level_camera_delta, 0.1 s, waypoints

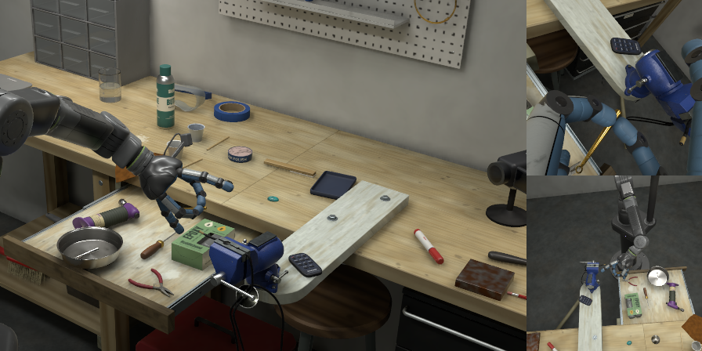R -90 839 1541, 78 62 -3, -22 23 -95, 1, tips 0 -8 133, 90 0 145, 1 9 133, -90 0 145. Camera 1049, 2 44 90, 100 -4 0

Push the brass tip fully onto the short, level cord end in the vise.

R499505474517525483499t500513490i500500500m499480483r500500499
